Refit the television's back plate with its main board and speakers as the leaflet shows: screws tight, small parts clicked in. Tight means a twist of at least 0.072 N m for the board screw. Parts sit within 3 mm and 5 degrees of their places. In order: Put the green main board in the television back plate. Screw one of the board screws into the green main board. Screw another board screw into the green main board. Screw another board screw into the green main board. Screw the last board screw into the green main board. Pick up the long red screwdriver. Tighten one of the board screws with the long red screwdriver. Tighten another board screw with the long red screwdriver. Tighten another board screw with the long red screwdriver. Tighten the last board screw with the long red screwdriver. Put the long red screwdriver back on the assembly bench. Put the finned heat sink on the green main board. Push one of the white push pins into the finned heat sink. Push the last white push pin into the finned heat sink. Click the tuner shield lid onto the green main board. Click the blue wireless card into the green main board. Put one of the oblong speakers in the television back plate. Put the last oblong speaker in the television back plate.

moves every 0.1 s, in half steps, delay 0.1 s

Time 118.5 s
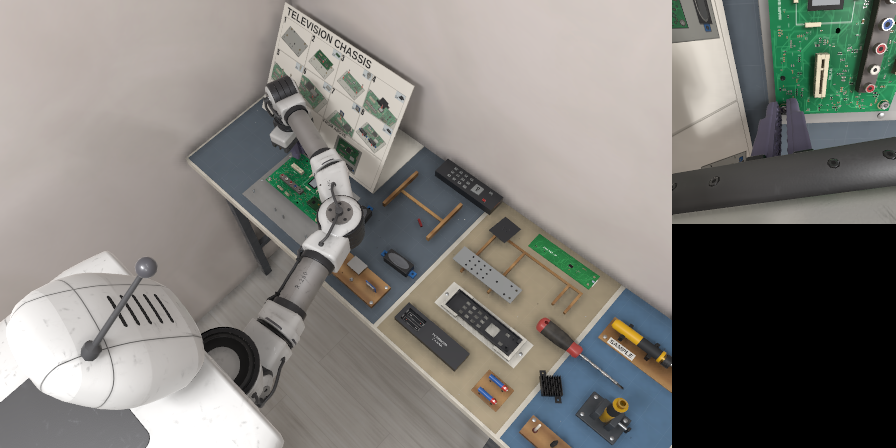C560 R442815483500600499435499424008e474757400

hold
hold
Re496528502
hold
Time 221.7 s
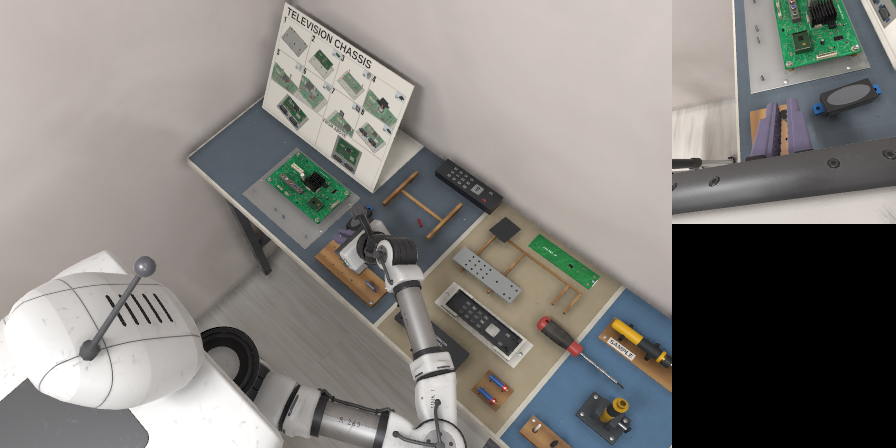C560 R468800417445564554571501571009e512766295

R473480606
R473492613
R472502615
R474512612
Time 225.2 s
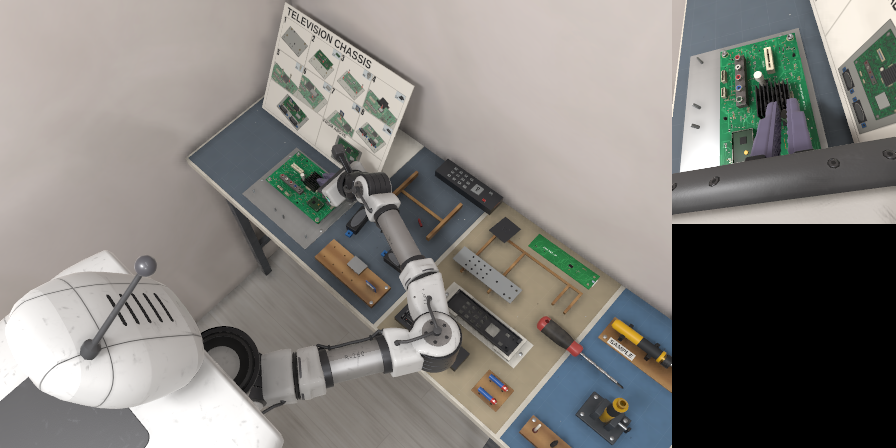C560 R458809459445564554571501571009e515766341

hold
hold
hold
hold
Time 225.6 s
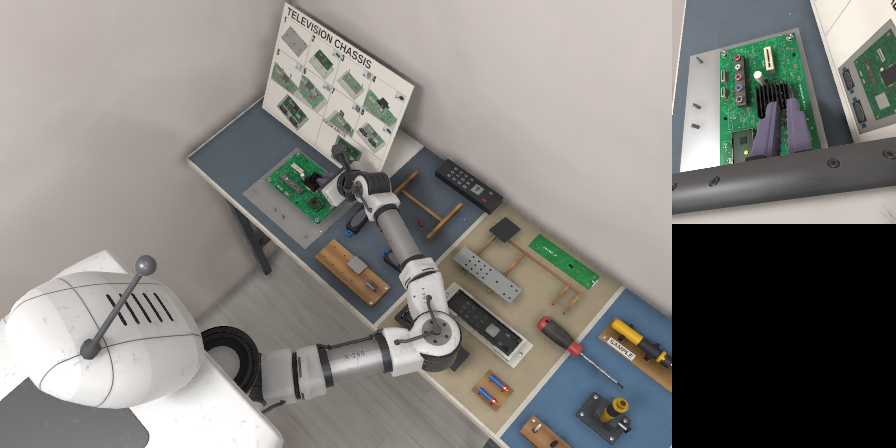C560 R458808459446564554571501571012e515765341

hold
hold
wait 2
R501482498
R502462494500500500519
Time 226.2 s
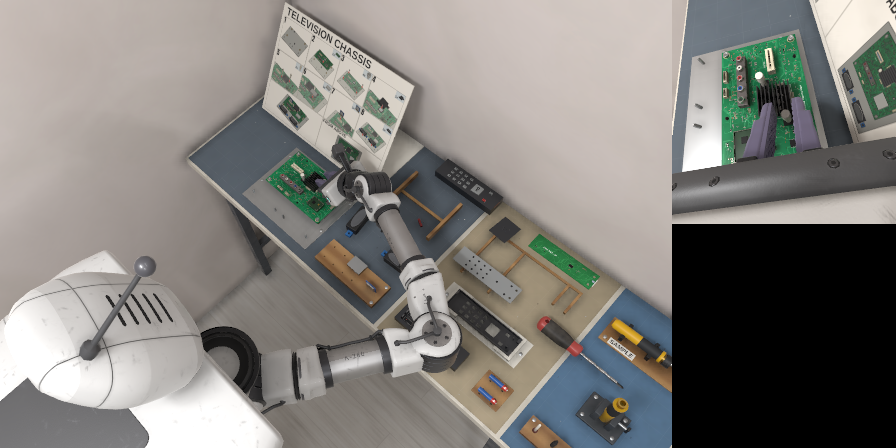C560 R458808459445564554571501571019e515765341

R508450472
R517456447
R530464419e510480417
R533474403
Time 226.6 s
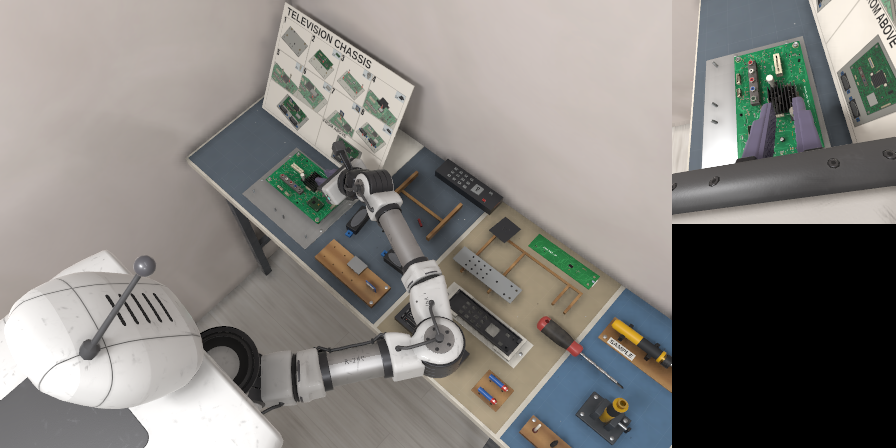C560 R459800453446564554571501570027e516761335

R535486397
R534494398
R534500401497498501500
R534504401
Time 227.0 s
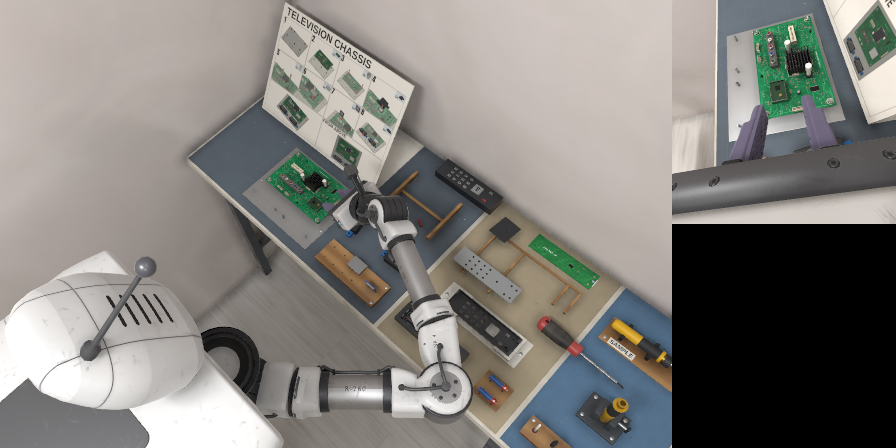C560 R466796434446564555571500570038e517761314

R536512399
R536522399498500499500
R530532412
R522538431
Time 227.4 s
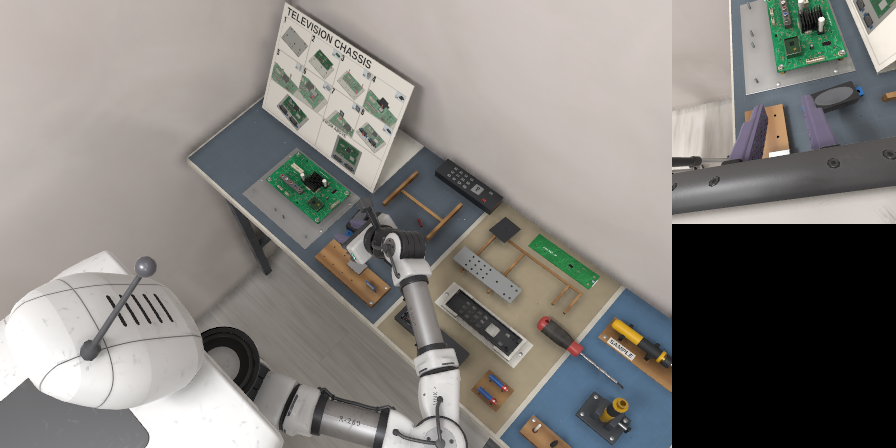C560 R473798414446564554571501571038e512765293

R512542458
R508542477
R504528490
hold
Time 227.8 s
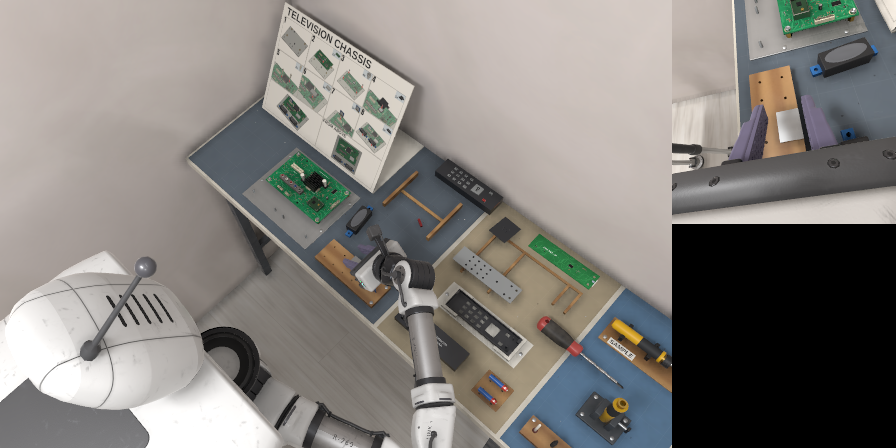C560 R476805404446565554571501571038e507770283

hold
hold
R500514500
R499528502
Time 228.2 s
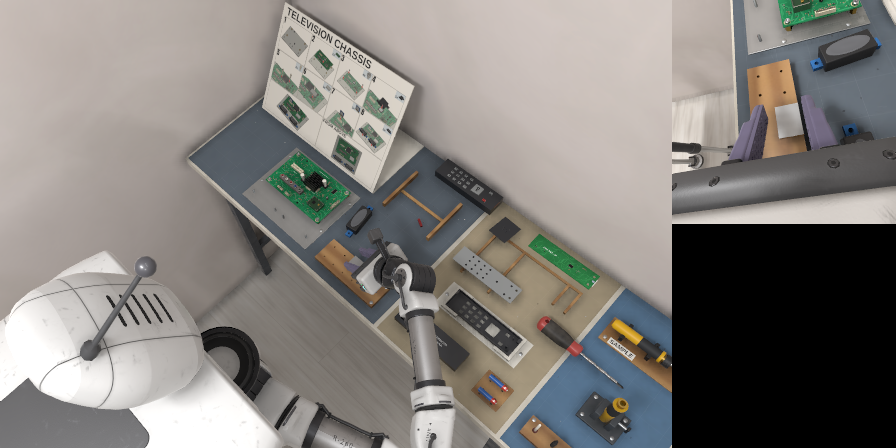C560 R476807404446565553571501571038e507771282

R499534502
R500528500
R498516499
hold
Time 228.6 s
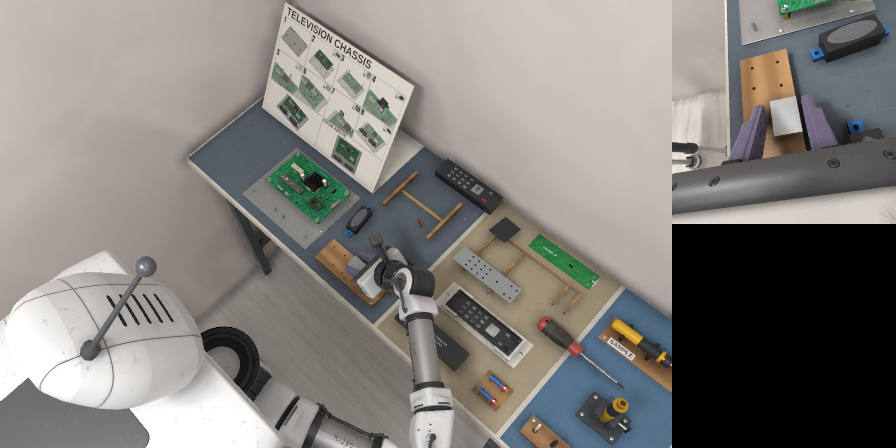C560 R476813404445565553571501571038e506773282

R500500500
R500500500500500500463
hold
R500500500
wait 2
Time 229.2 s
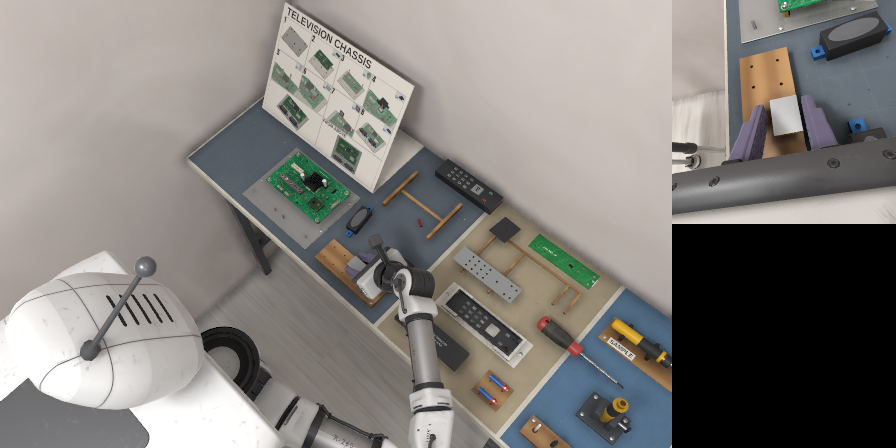C560 R476813404446565553571501571032e506774282

hold
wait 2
R496478507
R489454517
R480444535
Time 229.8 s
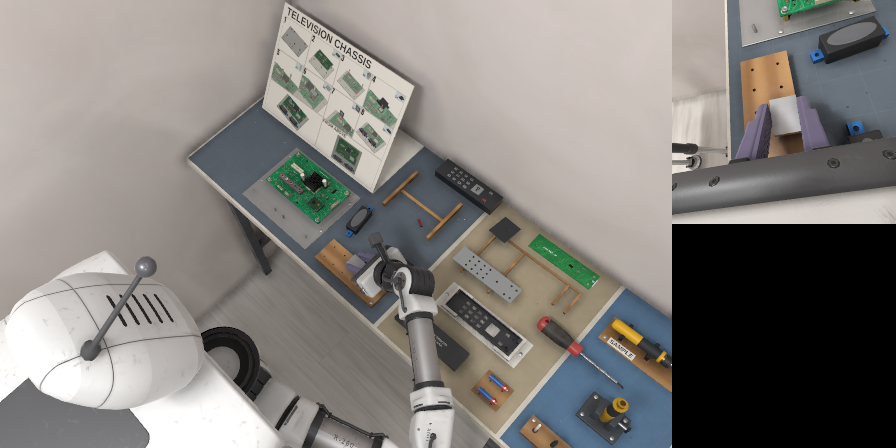C560 R476810405446565554571501571028e507773283

R471450550
R462462568
R454472580
R448484590
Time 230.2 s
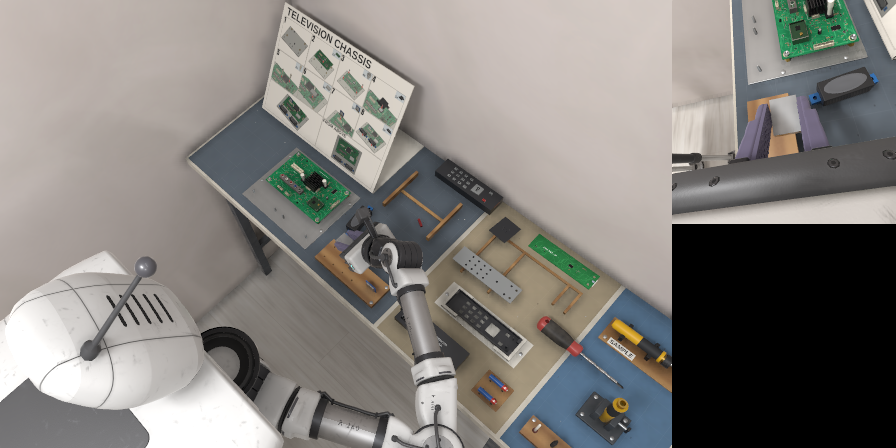C560 R469801415446565553571501571028e512767293

R443494594
R444504595
R447512592
R454520580
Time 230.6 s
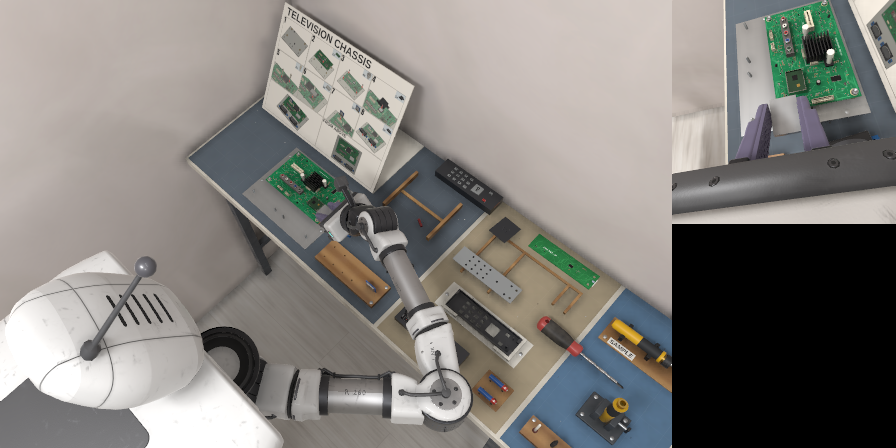C560 R460800431445565553570502571028e517762314

R461528565
R476536542
R489536521
R498524506
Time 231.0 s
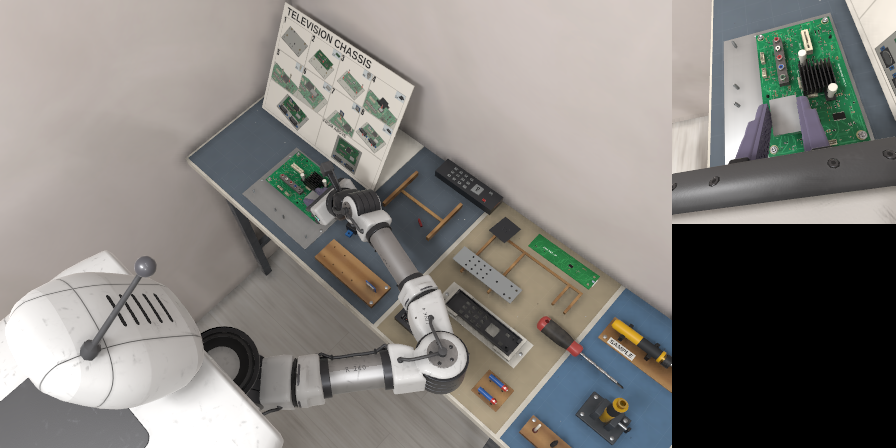C560 R452807445446565553571502571028e517762330

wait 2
R500500500
hold
R500502500
R500504500
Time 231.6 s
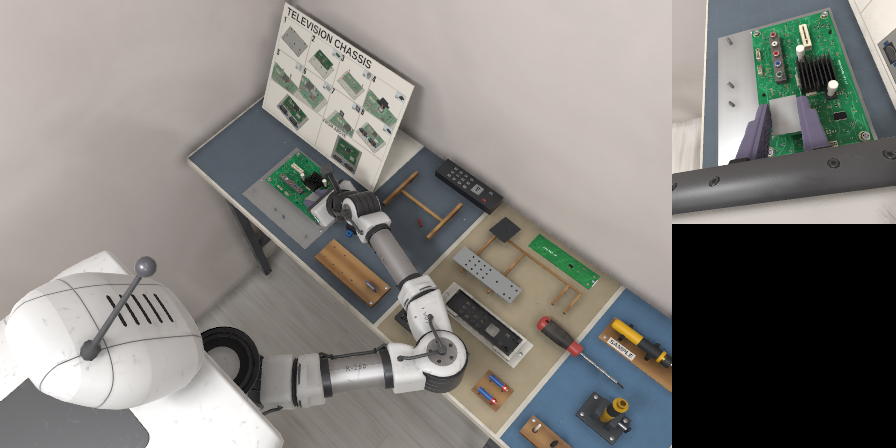C560 R452809446446565553571501571028e517763331

R500510500
R500514500
R500514500
R500508500
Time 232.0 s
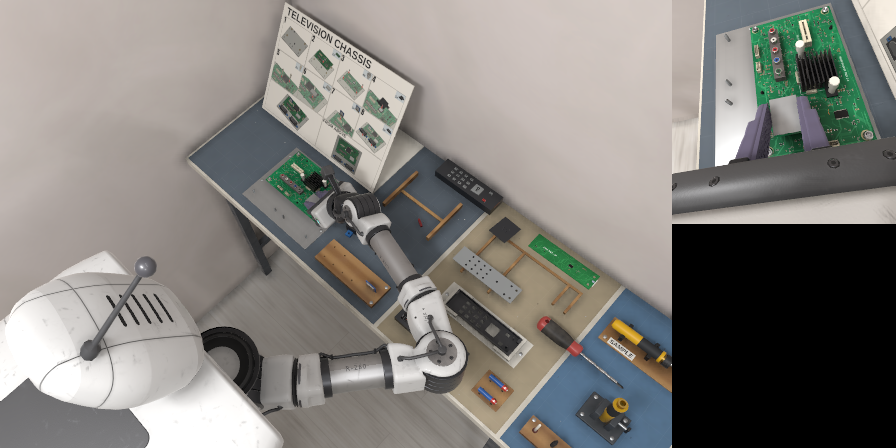C560 R452811446446565553571501571028e517764331

hold
hold
R500504500
R500508500
R500514500
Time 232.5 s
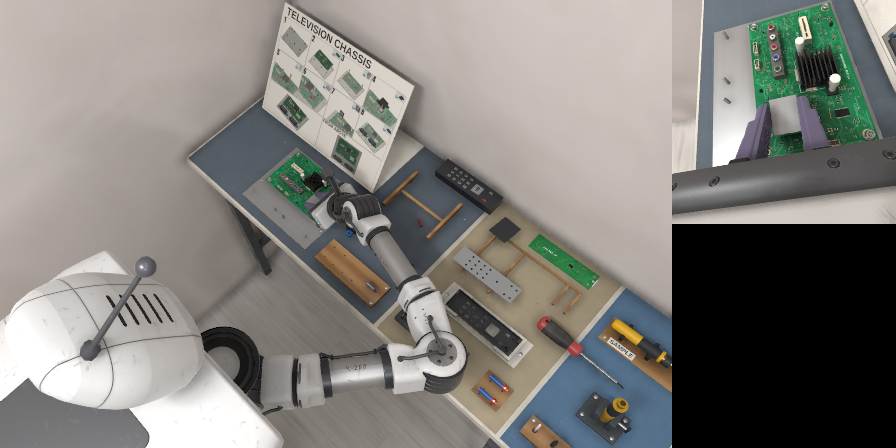C560 R452812446446565553571501571028e517765331

R500520500
R500526500
R500528500
R499528502
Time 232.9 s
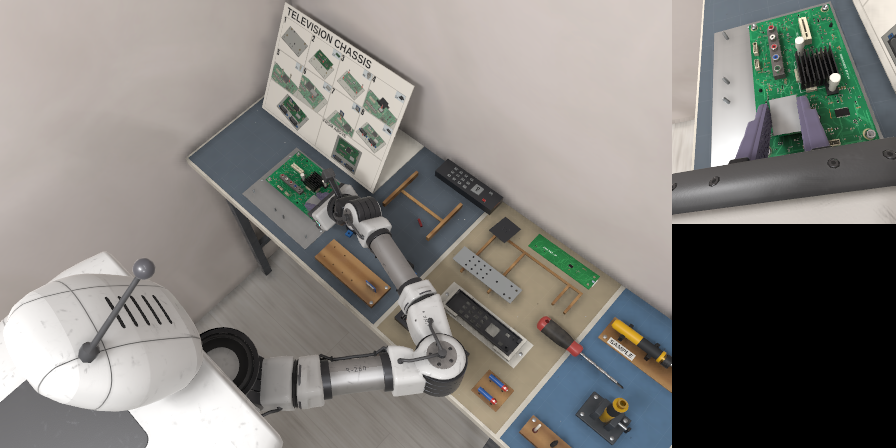C560 R452812446445563554571501571029e517766331

hold
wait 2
R500514500
R500504500
R500500500
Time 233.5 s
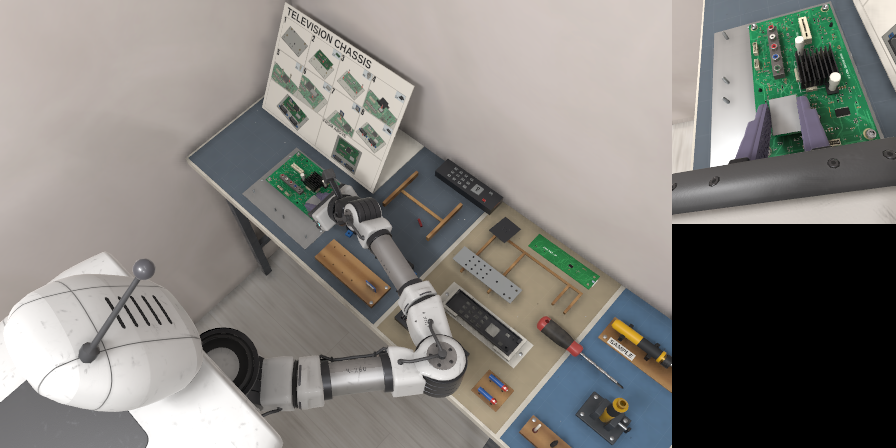C560 R452812446445563554571501571028e517766331

R500496500
hold
hold
R500494500500500500510
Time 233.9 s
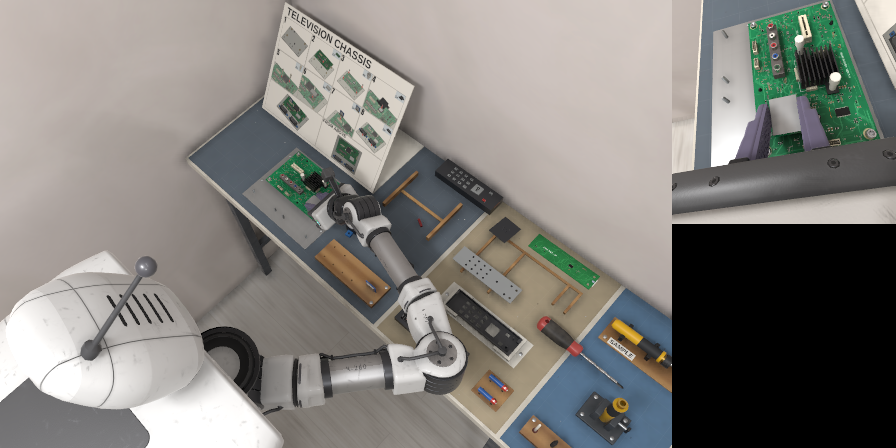C560 R452812446446565553571501571028e517765331

R500494500500500500507
hold
R500496500
hold
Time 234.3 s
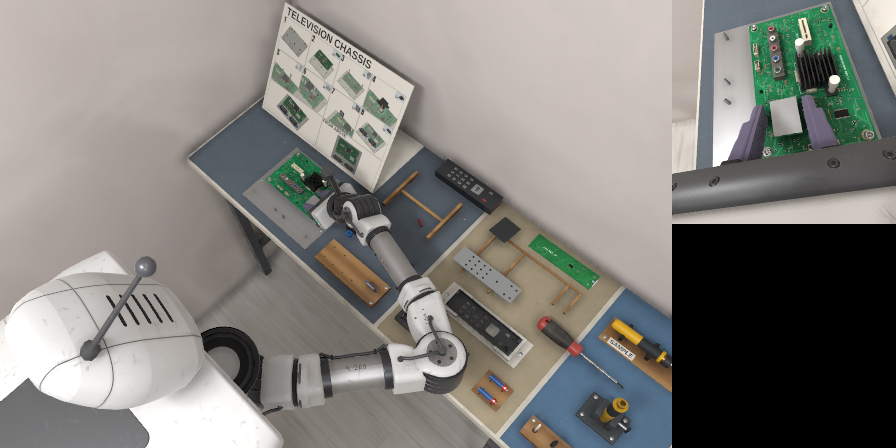C560 R452811446446565553571501571038e517765331

hold
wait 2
R501478498
R504456493500500500493
R512440481
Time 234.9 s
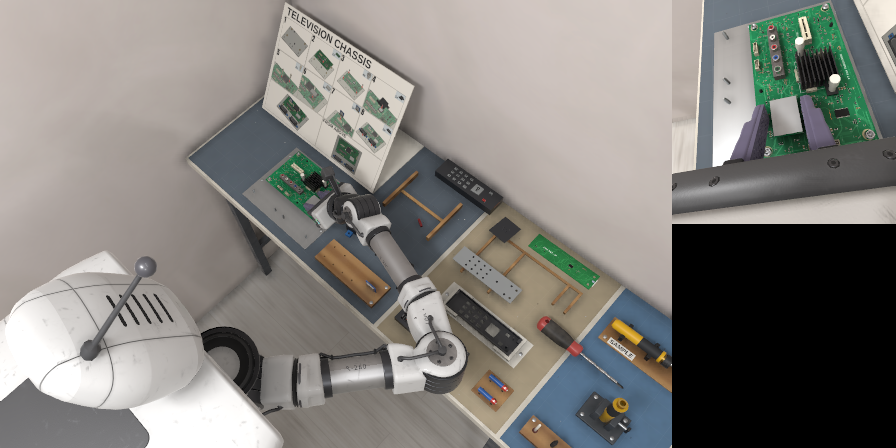C560 R452811446446565553571501571035e517764331

R520440465
R533446445
R541454429
R546466420502500501500
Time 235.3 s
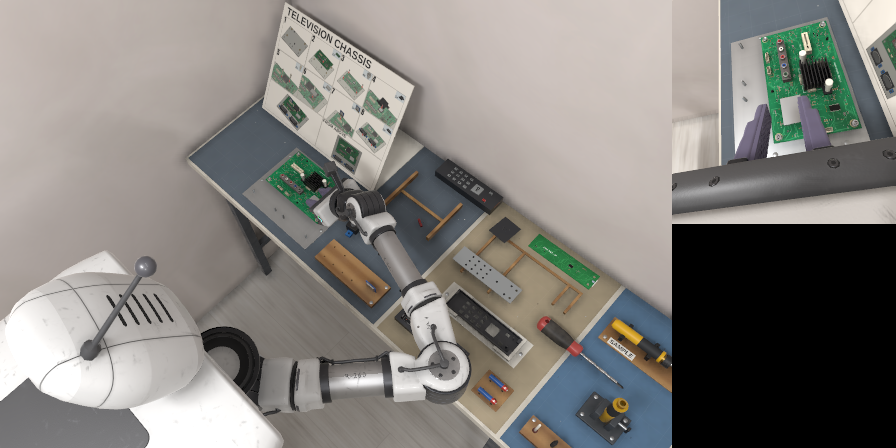C560 R455799439446565553571501571028e517759323

R546478416
R549490412
R551494409
R555500407
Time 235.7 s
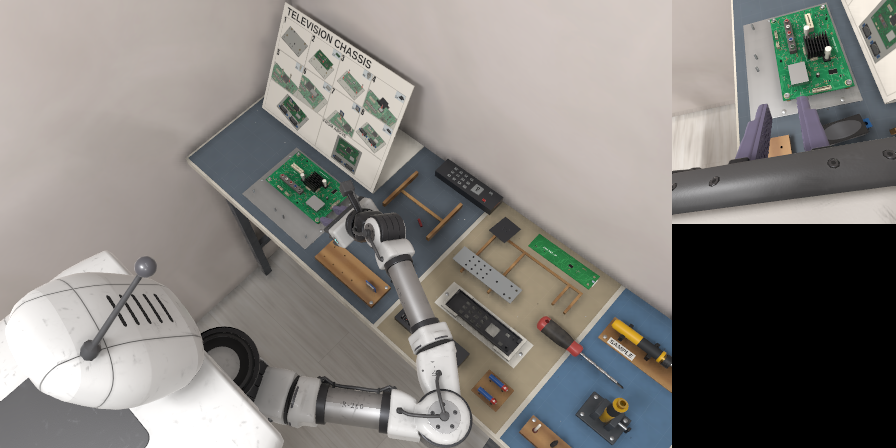C560 R465793423446564554571500570028e515761303

R555506402499498502500
R557512403e455526400
R553518406
R547526419500500500500
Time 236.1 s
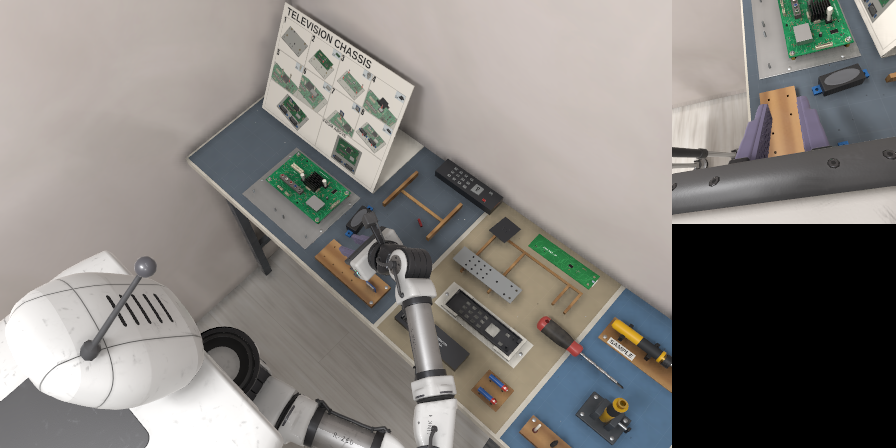C560 R475794404445564554571501571028e507767282

R537534434
R524538458
R511536479
R504522493
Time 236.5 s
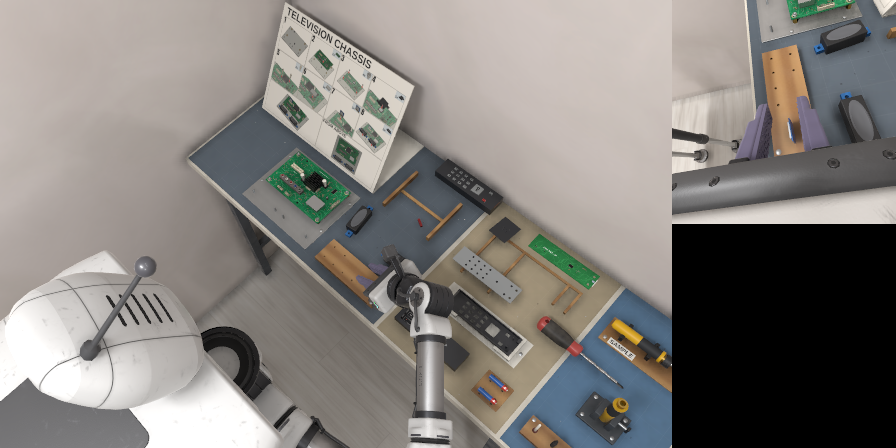C560 R483800390445563555571500571028e499772270

hold
R500502500500500500500
R500500500
hold
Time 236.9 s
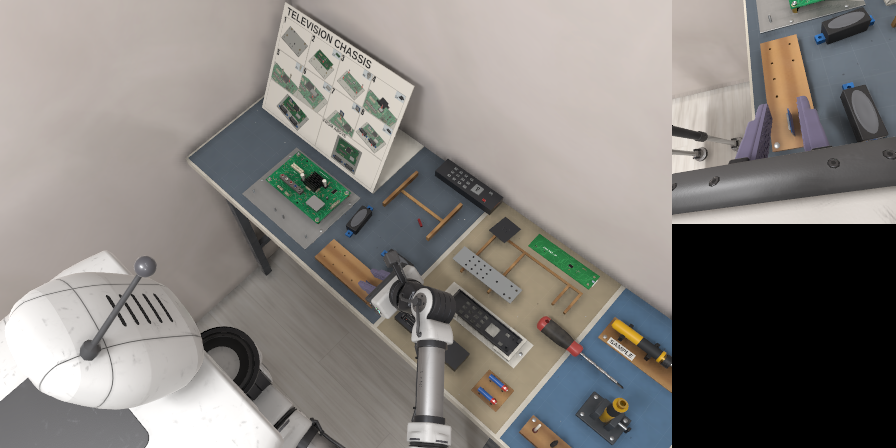C560 R483802389445563555571501571028e498774269

R502506501
R499520502
R499530502
R500534500
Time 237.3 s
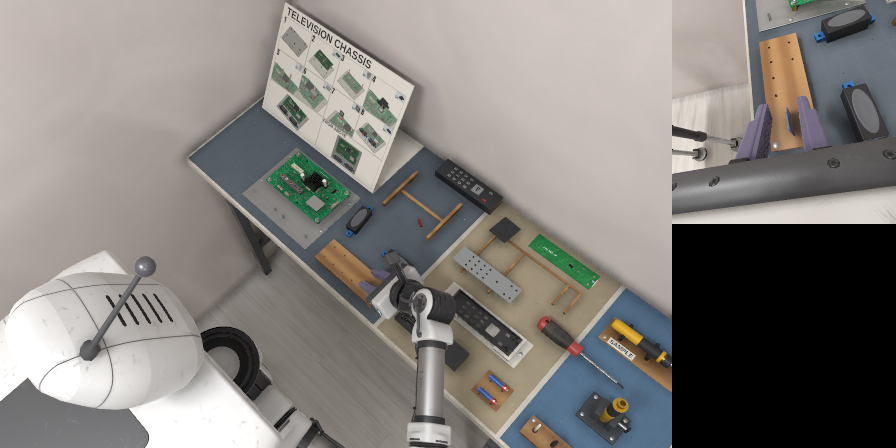C560 R483804389445563555571501571028e498774269

R501532498
R500528500
R500518500
hold
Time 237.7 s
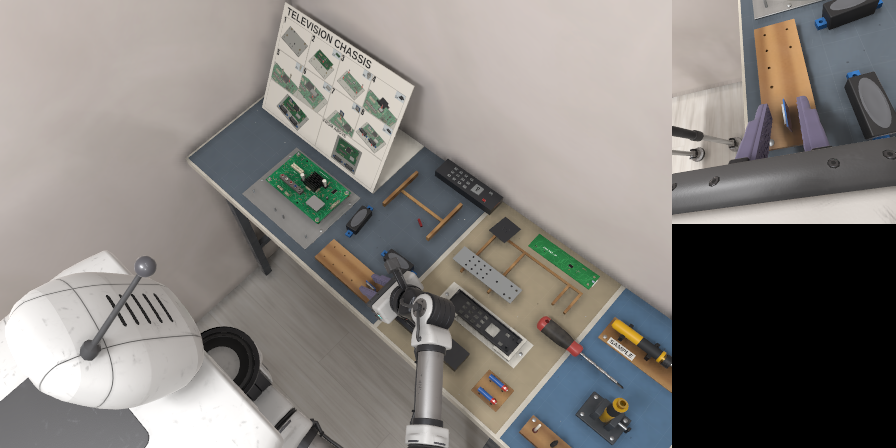C560 R483810389445563555571501571028e497778269

hold
hold
R500500500500500500472
hold
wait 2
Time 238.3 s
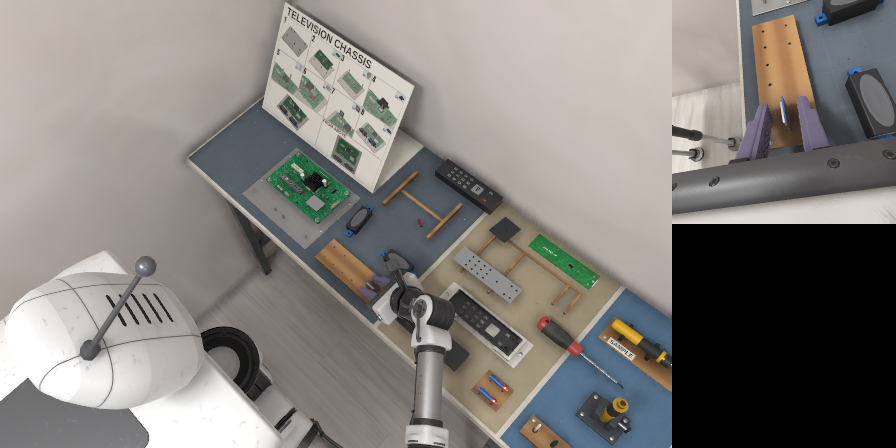C560 R483811389445563555571501571028e497778269

hold
hold
hold
hold
R499472502
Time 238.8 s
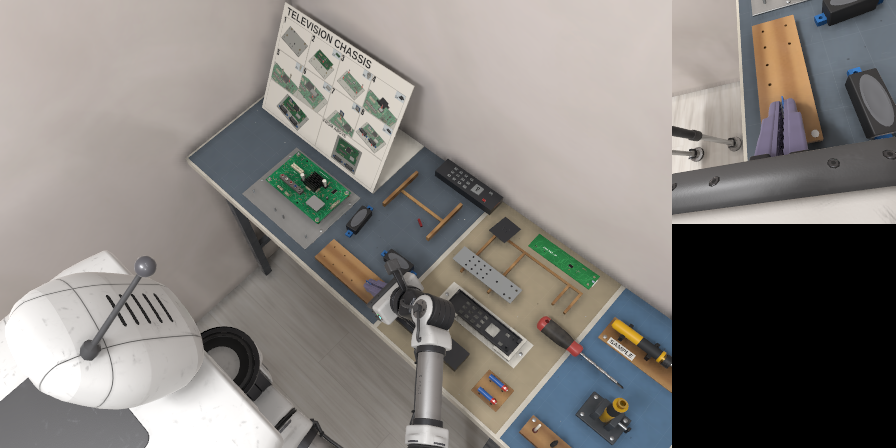C560 R484811389445563555571501571003e497778269

R497444505
R490424515
R485422528
R476428549
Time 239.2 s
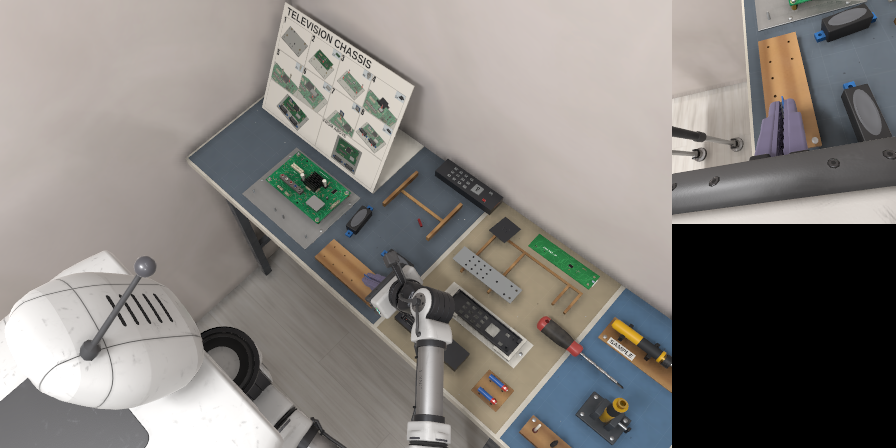C560 R483804390445563554571501571003e499774270

R468440565
R460454579
R454464587
R450474594
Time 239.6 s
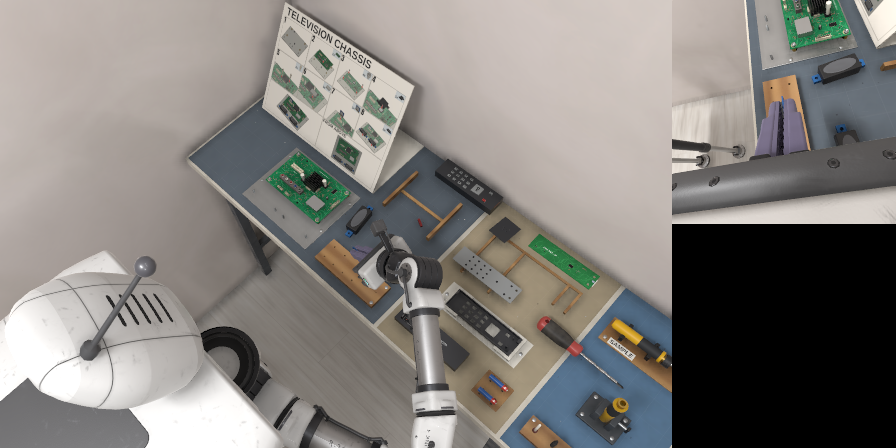C560 R477790402445564554571501571003e507766281

R448482597
R446488600e534464607
R446494600e525462610
R447498602
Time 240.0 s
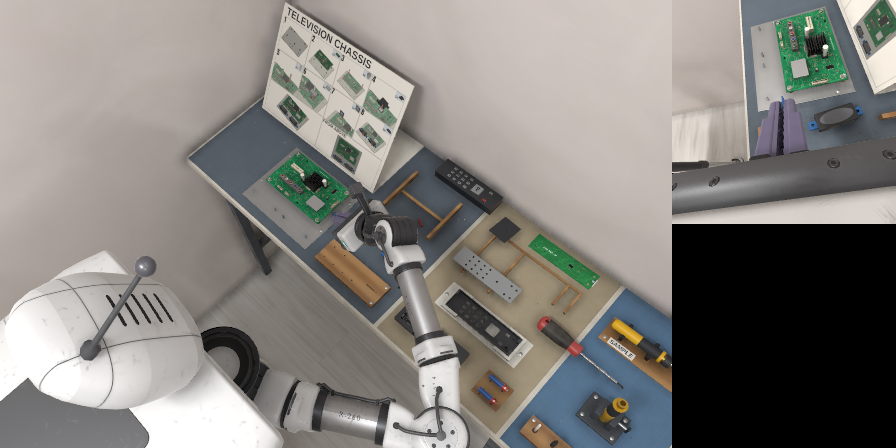C560 R467786421445564554571501571003e515759302

R447502602
R447504602
R447510599
R449514598
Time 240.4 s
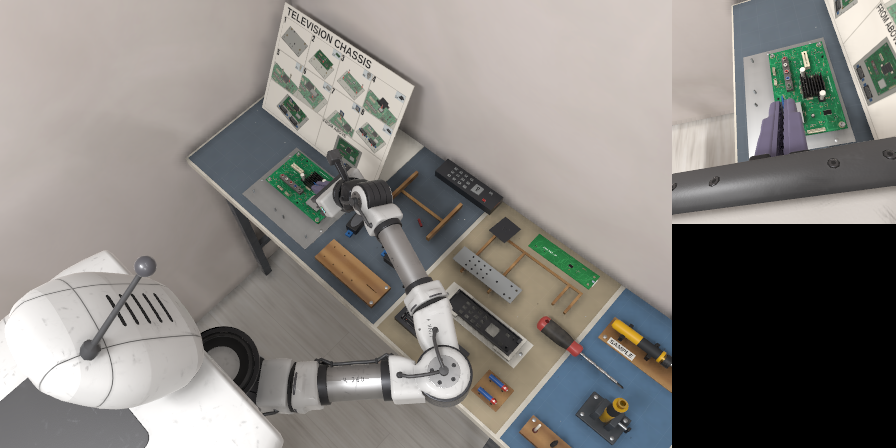C560 R456786441445564554571501571003e517753325

R450520597
R453530593
R457542586
R465554570
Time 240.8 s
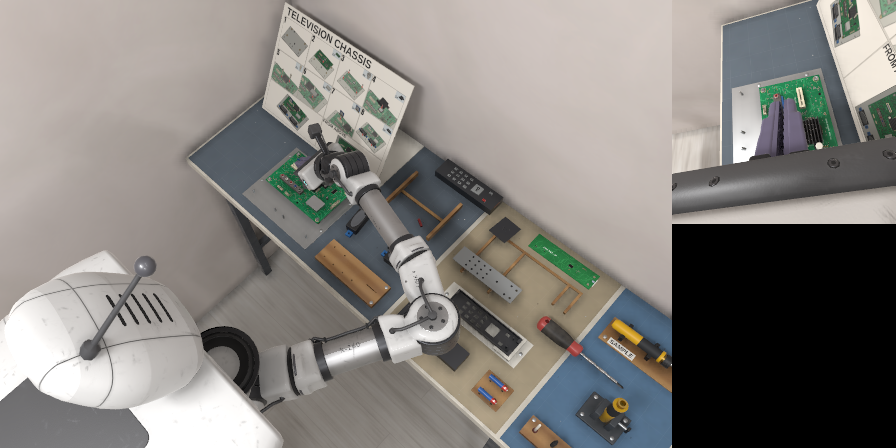C560 R446790461445564554571501571003e514751347

R476562553
R488560530
R496552514
R499532502
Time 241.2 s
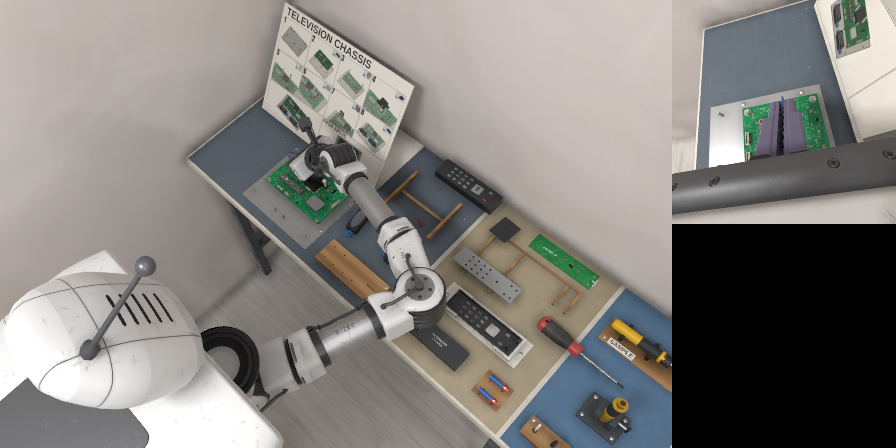C560 R440801472445564554571501571003e510756359

R500514500
hold
hold
hold
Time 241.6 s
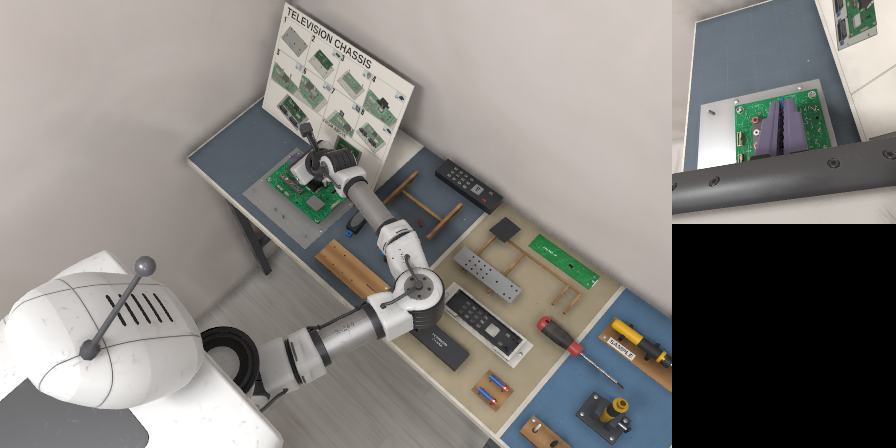C560 R440805472445564554571501570003e510758359

R501504498
R501508498
R501512498
R500514500
hold
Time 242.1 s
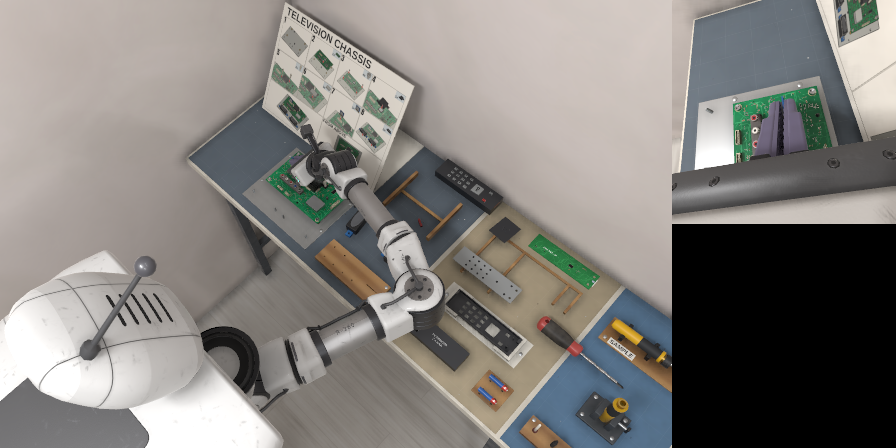C560 R440806472445564554571501570003e510759359

hold
hold
R500504500
R500508500
R500512500
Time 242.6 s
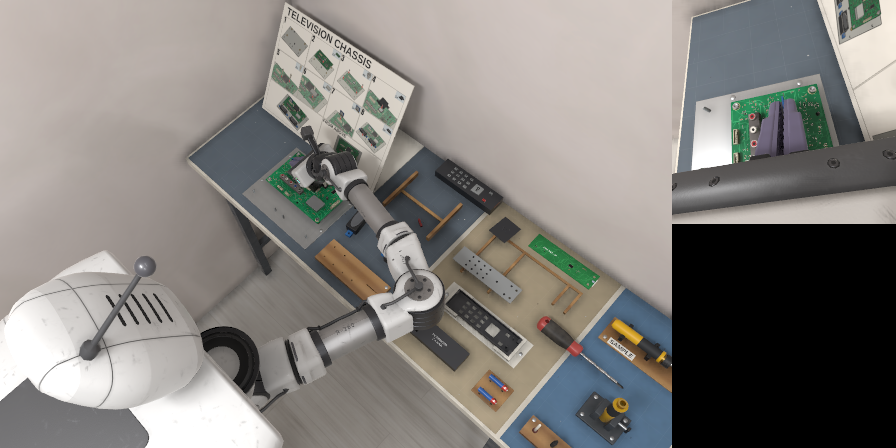C560 R440808472445564554571501570003e510760359

R500516500
R500518500
R500520500
hold
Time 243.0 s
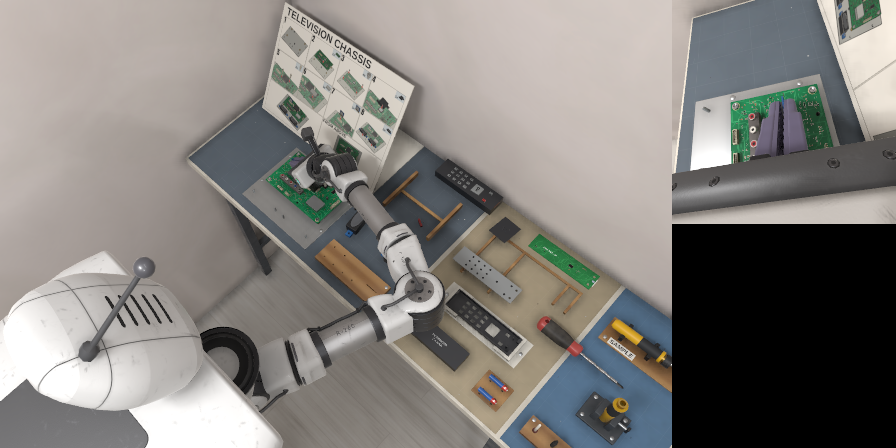C560 R440808472445563555571501570003e510760359

hold
R500510500
R500504500
R500498500
R500496500
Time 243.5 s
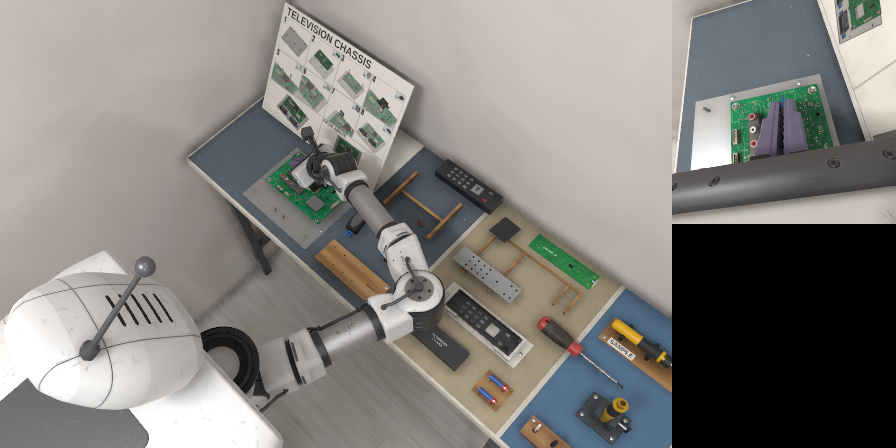C560 R440808472445563554571501570003e510760359

hold
hold
R501496498500500500511
hold
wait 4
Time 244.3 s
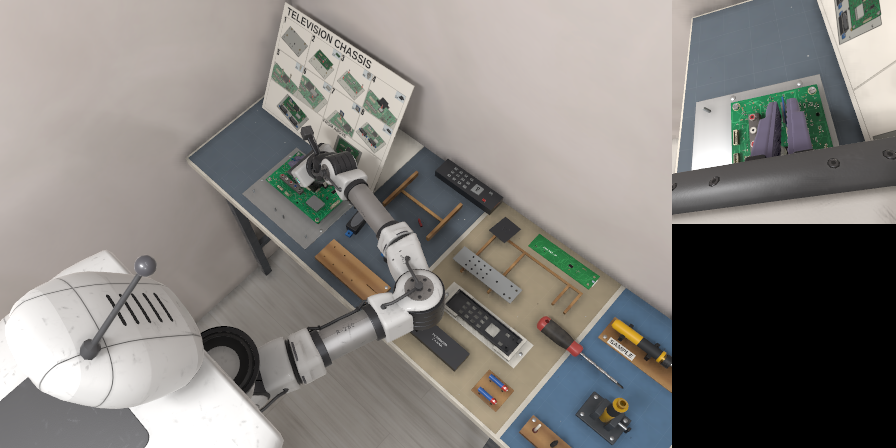C560 R440807472445564554571501570014e510760359

R500502500
hold
hold
R500478500
R501458498500500500530
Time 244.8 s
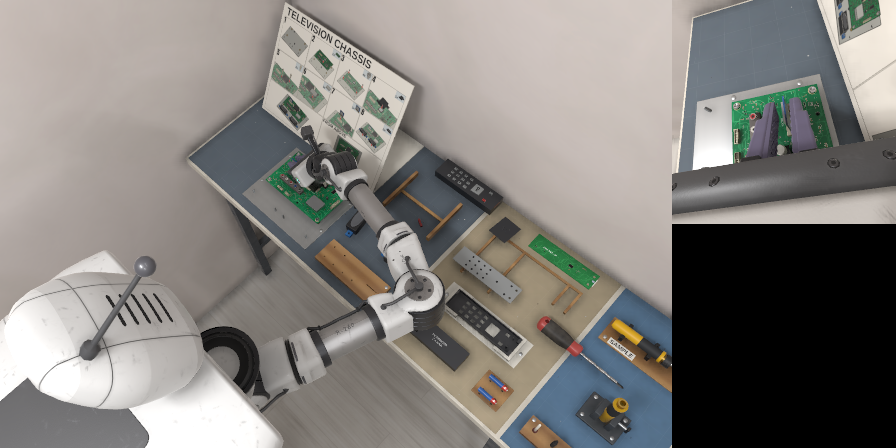C560 R440807472445564554571501570014e510759359

R509448494500506500500
R518456483500514500500
R536464469498528499500
R550470456498540499500
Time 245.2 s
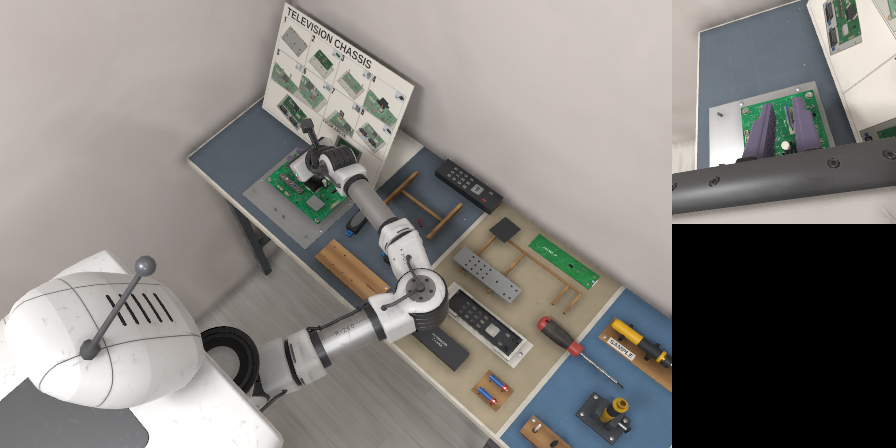C560 R443798470449564557575501566027e511753357

R553478451498546499500
R550488451498548499500e494408442
R546494454498550499500e499454450
R546498458497552501500
